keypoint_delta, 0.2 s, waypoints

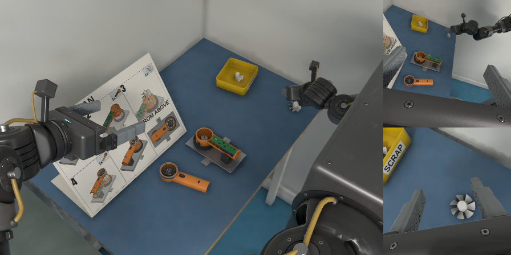R 358 950 953, -10 68 73, 99 0 13, 64. L -140 550 481, 61 38 70, 79 -17 -59, 110. Camera 1030, 0 77 64, 100 0 0

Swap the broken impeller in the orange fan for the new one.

R524503480507500504508500496 L500500500
